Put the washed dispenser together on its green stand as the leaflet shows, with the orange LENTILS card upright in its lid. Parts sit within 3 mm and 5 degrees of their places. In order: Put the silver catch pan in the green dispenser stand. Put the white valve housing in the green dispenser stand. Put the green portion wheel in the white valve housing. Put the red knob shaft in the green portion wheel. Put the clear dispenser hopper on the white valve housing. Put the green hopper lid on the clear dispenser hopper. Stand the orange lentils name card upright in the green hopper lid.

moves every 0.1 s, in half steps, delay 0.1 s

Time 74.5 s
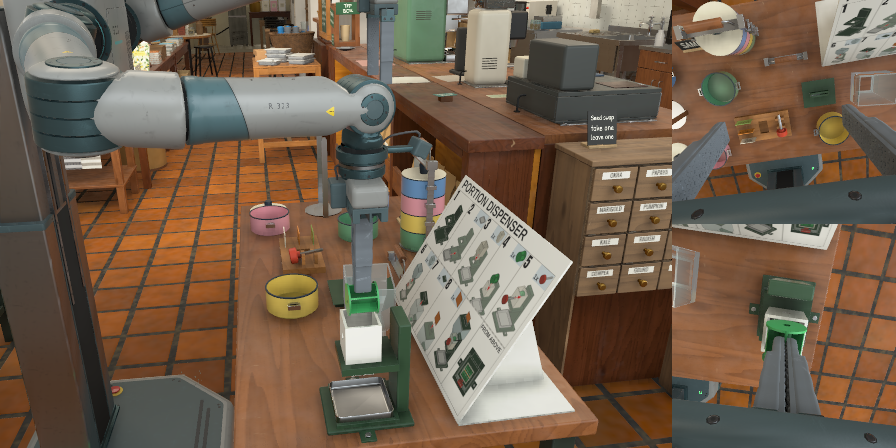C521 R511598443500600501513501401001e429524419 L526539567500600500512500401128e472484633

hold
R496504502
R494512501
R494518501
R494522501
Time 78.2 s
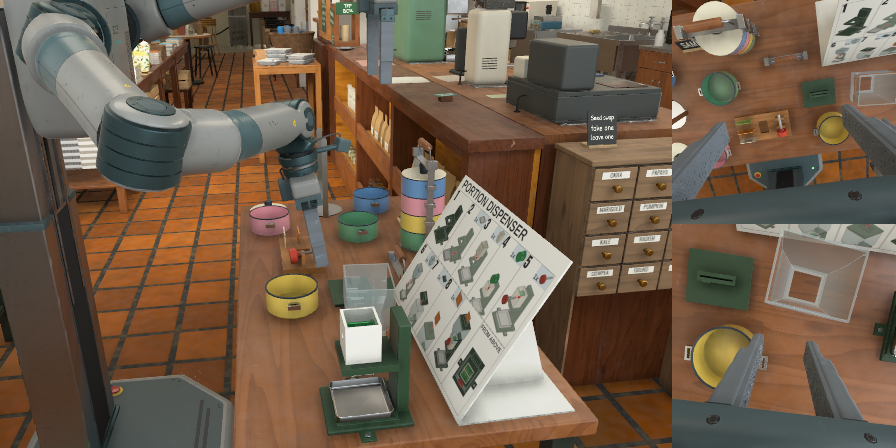C521 R494615508518598502513500401049e442538430 L526539567500600500512500401128e472484633

R460526642503500488503
R461522644503498488500
R461518644501498488500
R461516644501498488500
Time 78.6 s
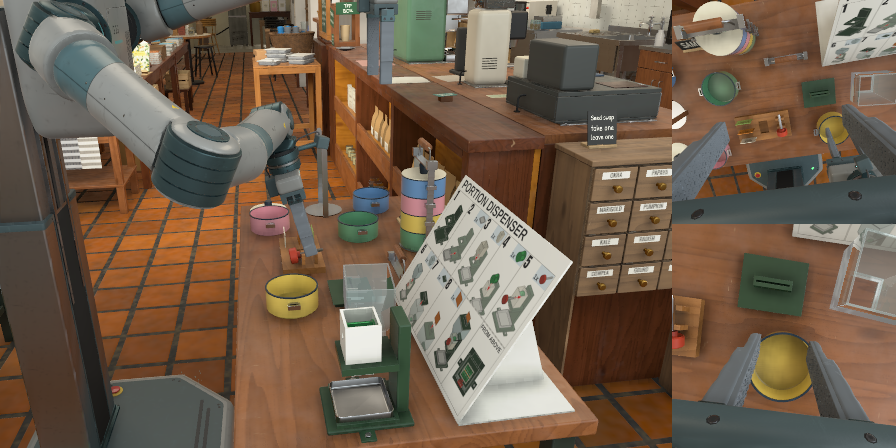C521 R488619531524597503513500401052e454548444 L526539567500600500512500401128e472484633

R461512644501500488504
R461512644501500488500e557566639
R460518638501500488500e546562639
R464530627501500488500e530560629
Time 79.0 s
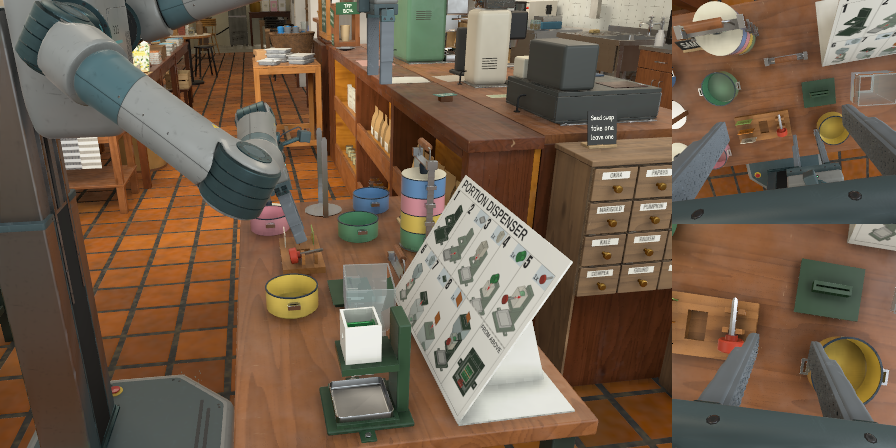C521 R482622555530595504513500401056e465561465 L526540567500600500512500401128e472484632

R472540600
R482546563502500495500
R490538531
hold
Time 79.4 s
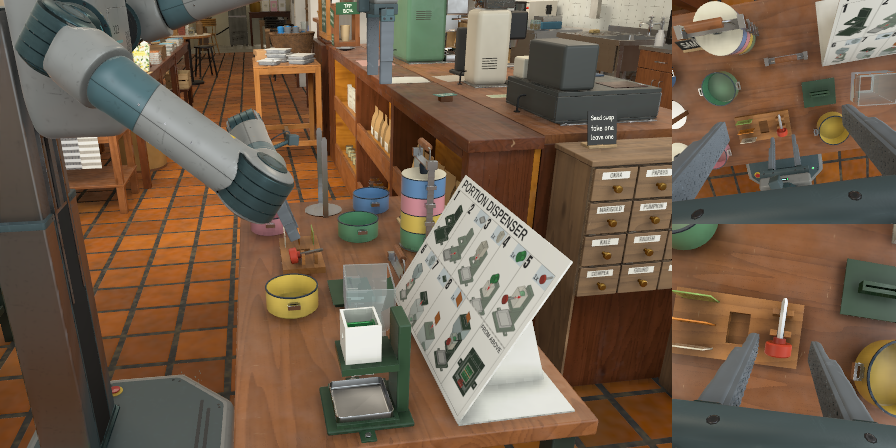C521 R478629570535594504513499401056e468570484 L526539567500600500512500401128e472484632

hold
hold
hold
R498514501
R498530501
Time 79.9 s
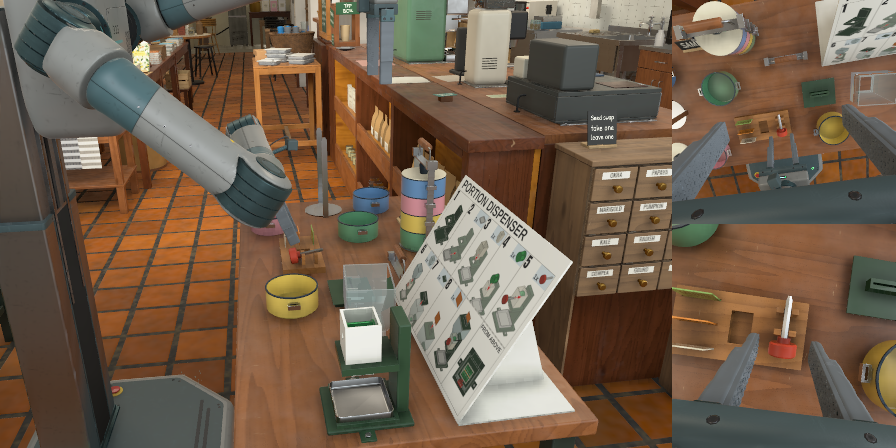C521 R477631571535594505513500401056e467572485 L526539567500600500512500401128e472484632

R498548501
R498558501e485518496
R498560501
R498550501
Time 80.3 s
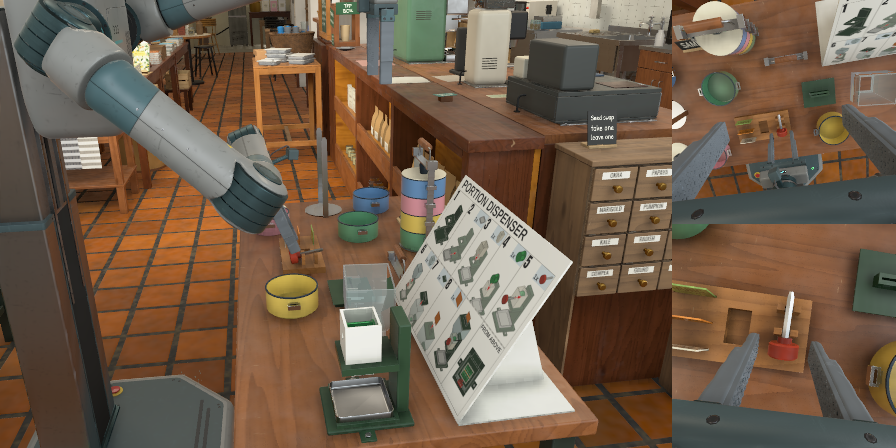C521 R477637571535594505513500401056e465575484 L526539567500600500512500401128e472484632

R498530501
R496514502
hold
R498500501499498498460
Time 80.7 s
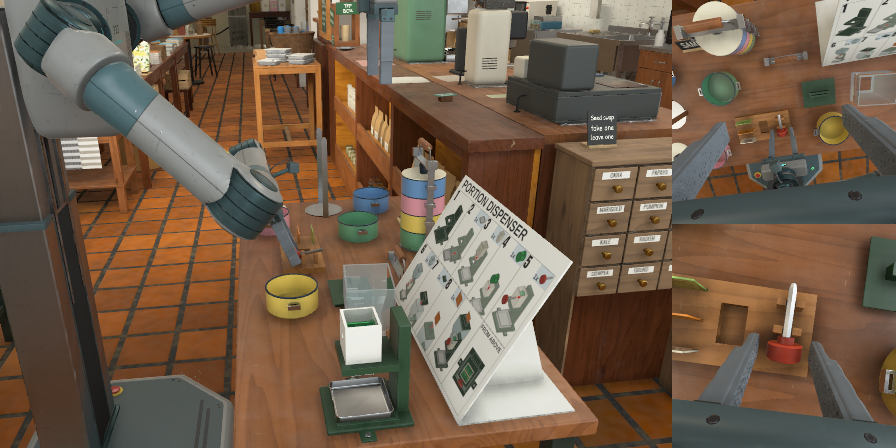C521 R477644571535594505513500401056e463577484 L526539567500600500512500401128e472484632

R498498501499498498460
R498498501500500500460
R499498503500500500490
R499498503500500500490
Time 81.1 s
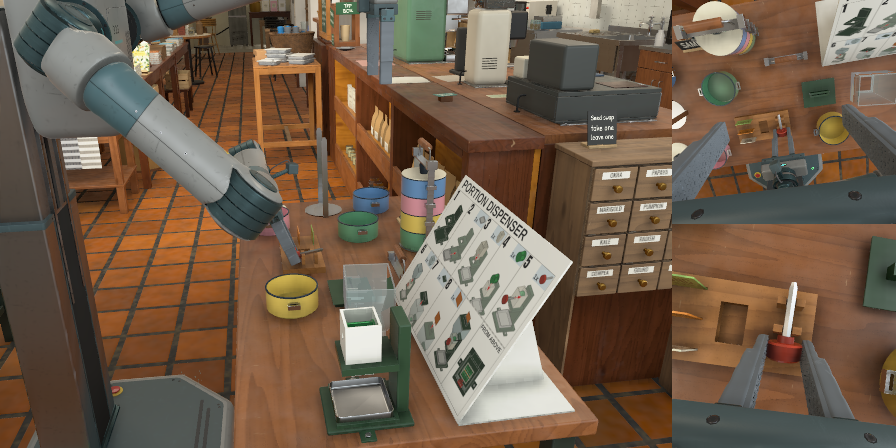C521 R477644571535593505514500401036e463577484 L526539567500600500512500401128e472484632

R498498501500500500490
hold
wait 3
R499482503
R497466499
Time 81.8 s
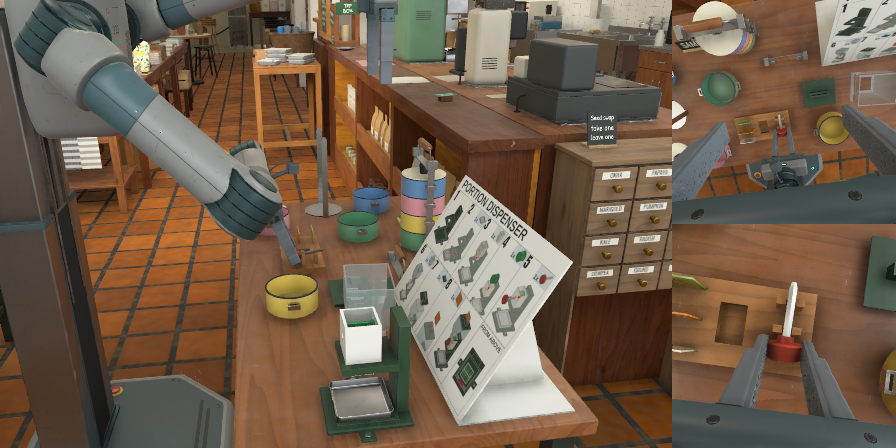C521 R477644571535594505514500401036e463577484 L526539567500600500512500401128e472484632

R499440487497500499500
R499422468494500501500e522458481
R502404445492502501500e526442465
R503396422490502502500
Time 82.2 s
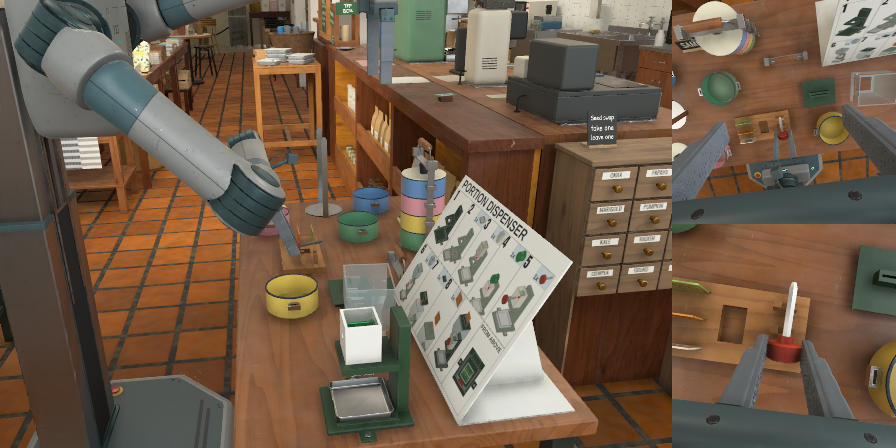C521 R477637569535594504514499401036e465574482 L526539567500600500512500401128e472484632

R502394405488502503500
R503398392486502504500
R503412378485502505500
R504428369485502505500e479424398
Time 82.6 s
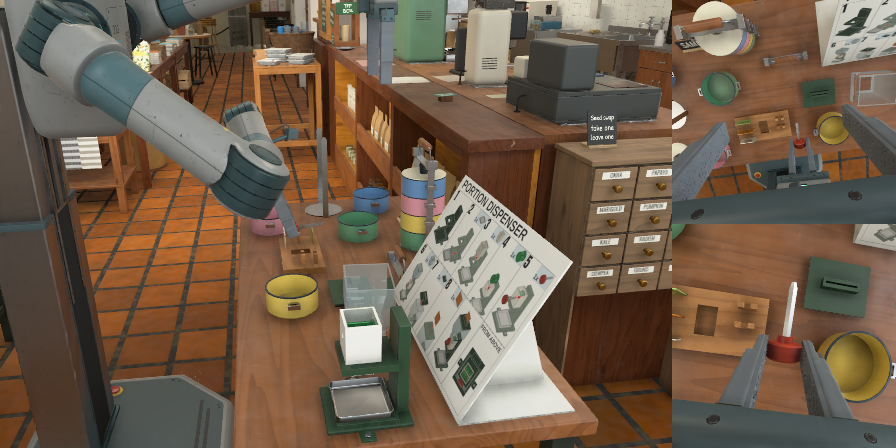C521 R478620554534594499513494401036e468563472 L526540567500600500512500401128e472484632

R505446362486502504500e463422385
R504458356486502504500
R504468354486502504500
R505478352486502504500
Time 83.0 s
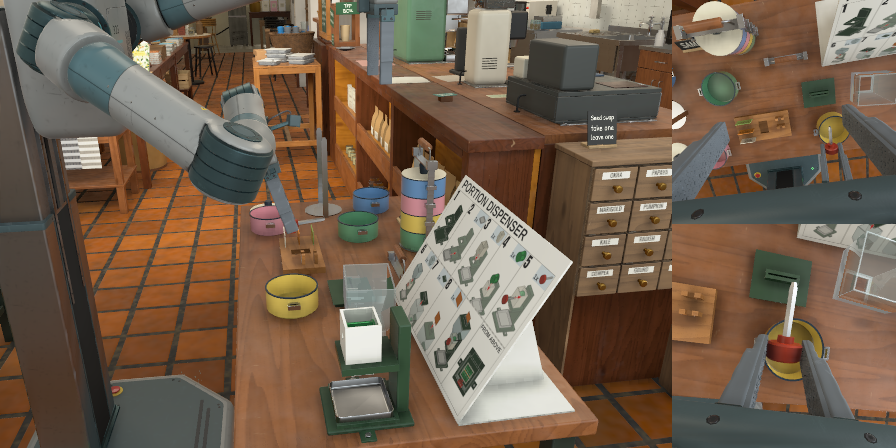C521 R480610532532594491513487402036e462550454 L526540567500600500512500401128e472484632

R505486352486500502500
R505492352486500502500
R505492352486502502500e397436401
R505492352487502501500
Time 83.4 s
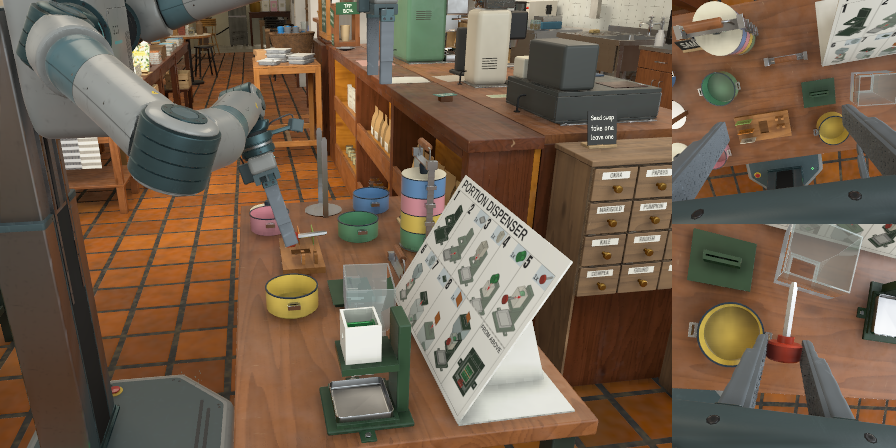C521 R481607507530594484513480403036e447540434 L526539567500600500512500401128e472484633

R505492352488502503500
R504492350488502503500
R506488349488502503500
R507484351486502502500
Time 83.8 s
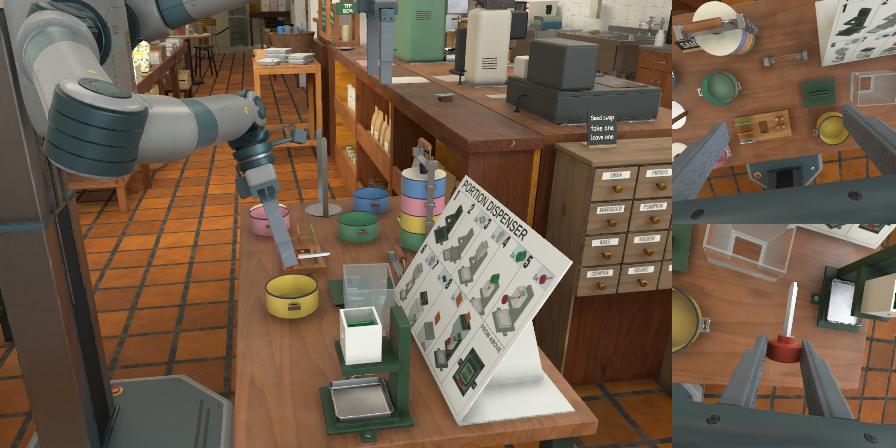C521 R482606482528593478512474404036e429530421 L526539567500600500512500401128e472484633

R505478352486502502500
R504474356486502502500
R505478367487502501500
R504490385490500502500
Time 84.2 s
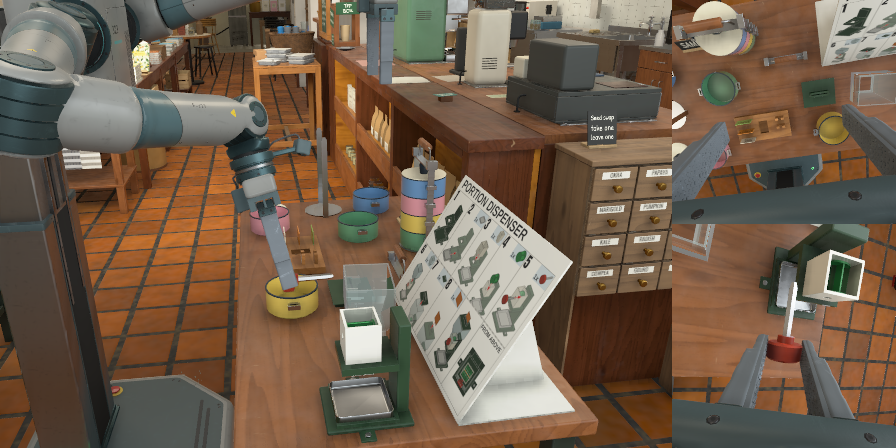C521 R483604457526592471512467406036e413521413 L526539567500600500512500401128e472484633

R502510420494500501500
R500524454496500500500
R499522483
R498512495
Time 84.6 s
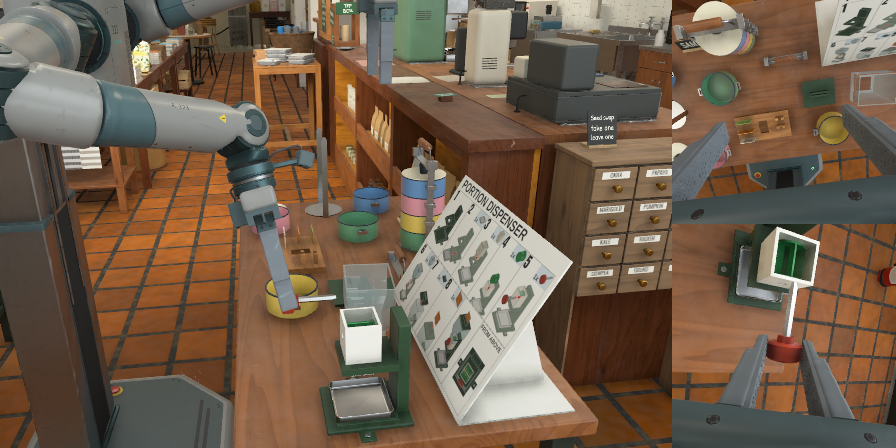C521 R484605441525591467512463408036e405518411 L526539567500600500512500401128e472484633

hold
hold
hold
hold
R498510501
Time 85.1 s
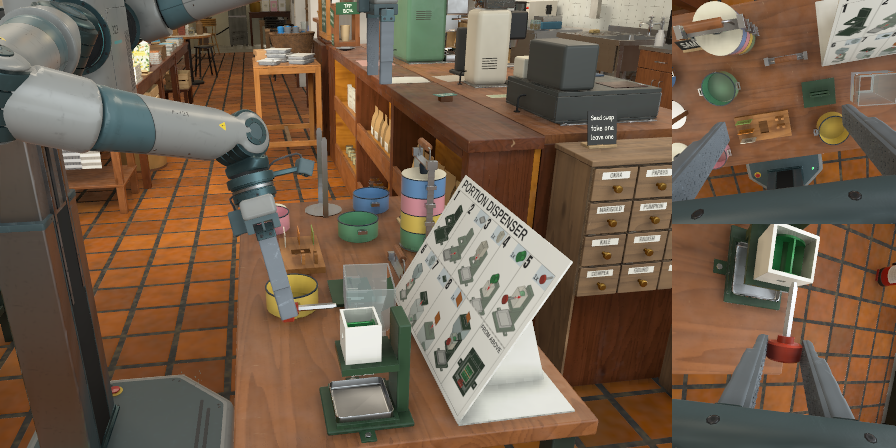C521 R484606440525591466512462408036e405518411 L526539567500600500512500401128e472484633

R498524501502500499500
R497544499504500500500
R498558496
R502558495504498500500
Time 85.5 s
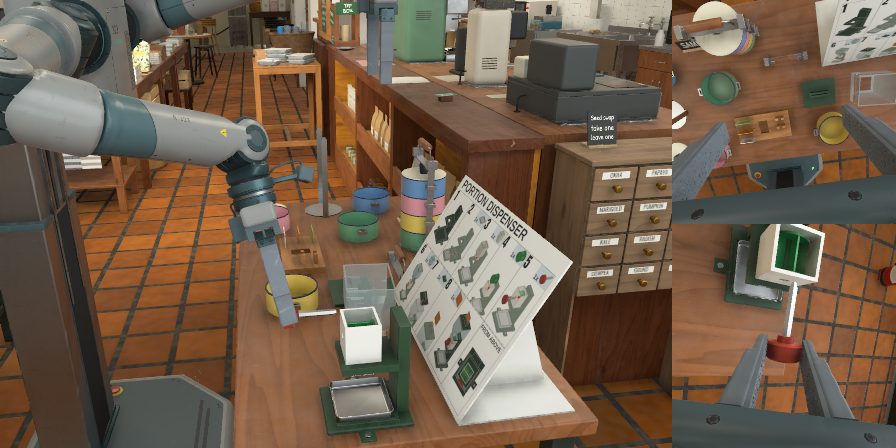C521 R484610440525591467512463408036e406519411 L526539567500600500512500401128e472484633

R505550496
R513528499
R519512503502500499500
R522502506
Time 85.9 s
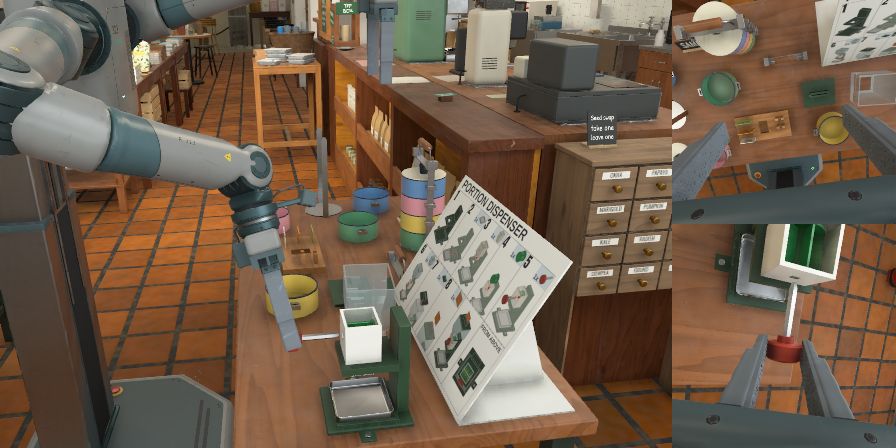C521 R485619439525592469513465407036e408521412 L526539567500600500512500401128e472484633

R527498506
R533498505
R538496507
R543496507e538510512
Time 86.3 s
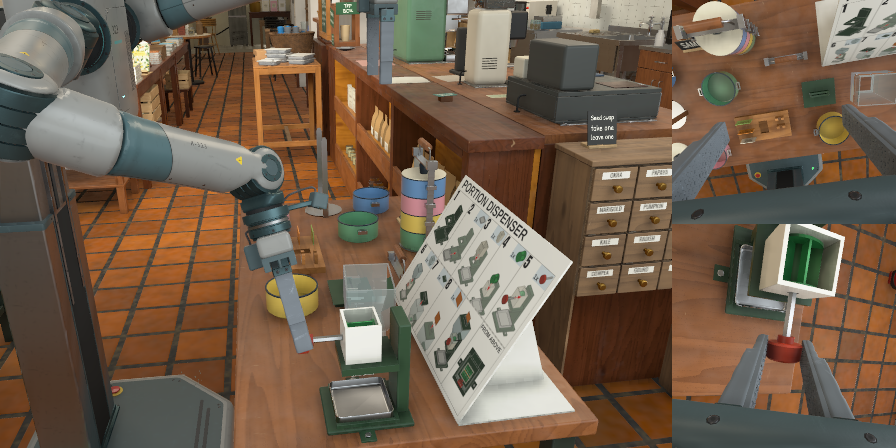C521 R490620440525592470512466407036e411523413 L526539567500600500512500401128e472484633

R543496507
R541496508
R534498507
R519498505509500500500
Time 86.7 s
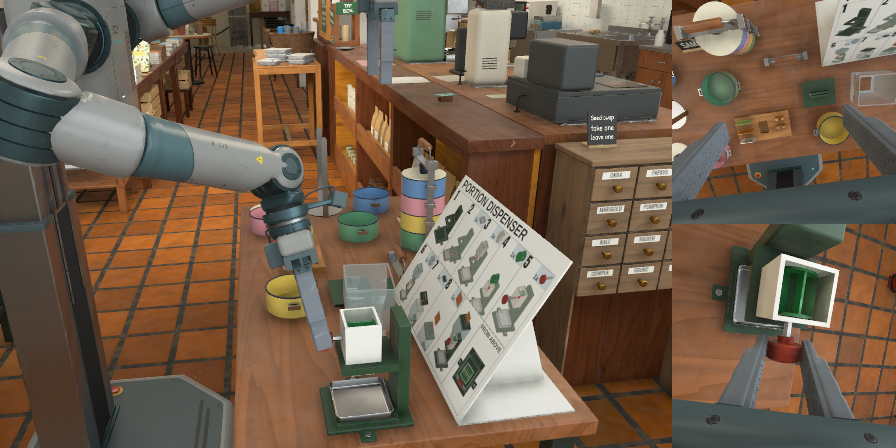C521 R497620441525592470512466407036e417525415 L526539567500600500512500401128e472484633

R509496505521500502500
R500496504535500504500
R498496505544500505500
R498496505544500505500
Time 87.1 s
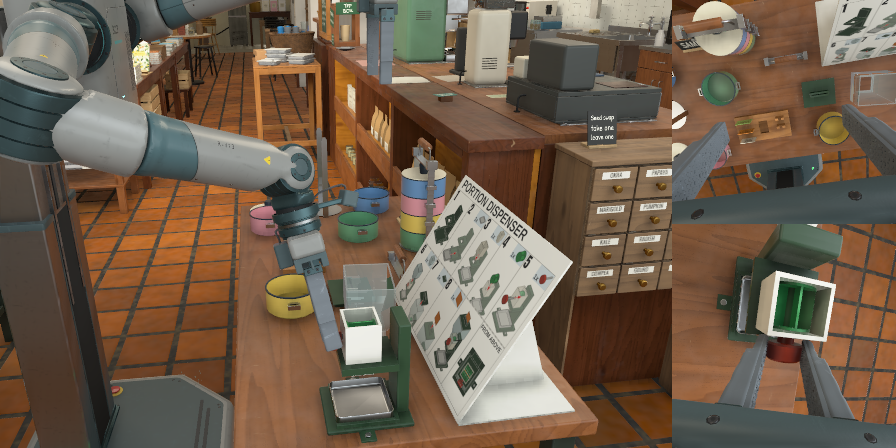C521 R500620441524595479513475404036e416524414 L526539567500600500512500401128e472484633

R500496504538500503500
R499496503525500502500
hold
hold
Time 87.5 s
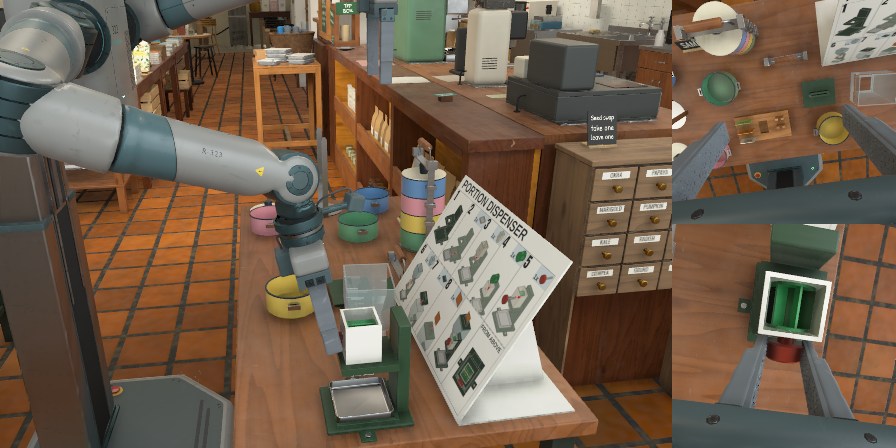C521 R500620442521598500513498401036e412521413 L526539567500600500512500401128e472484633

R499496503
hold
hold
hold
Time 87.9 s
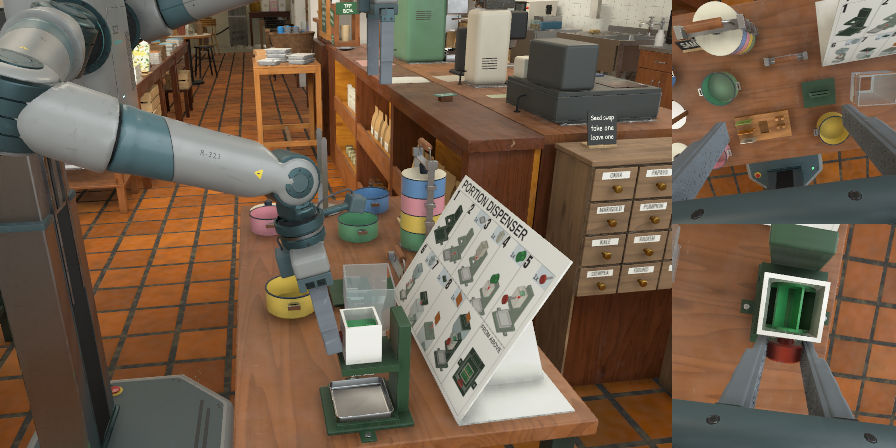C521 R500620442521598502513499401036e412521413 L526539567500600500512500401128e472484633

hold
hold
hold
R498496501500500500518
